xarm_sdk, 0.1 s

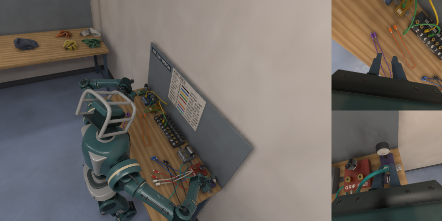R 564 -368 100, 70 -1 -72, -3 -100 -1, 14. L 333 382 284, 25 14 -96, 46 -89 0, 27. Base. Camera -125 -667 1344, 43 56 -70, 86 -50 13
right.set_servo_cartesian([563.9, -368.3, 99.6, -179.4, -44.1, -1.9])
right.set_gripper_position(106)
left.set_servo_cartesian([333.2, 382.4, 284.1, -179.7, -16.5, 27.6])
left.set_gripper_position(207)
base.move(0.0, 0.0, 0.0)

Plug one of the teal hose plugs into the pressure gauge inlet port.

right.set_servo_cartesian([566.7, -368.1, 83.0, -179.3, -44.2, -2.0])
right.set_gripper_position(0)
left.set_servo_cartesian([333.0, 382.4, 284.1, -179.7, -16.5, 27.6])
base.move(0.0, 0.2, 0.0)
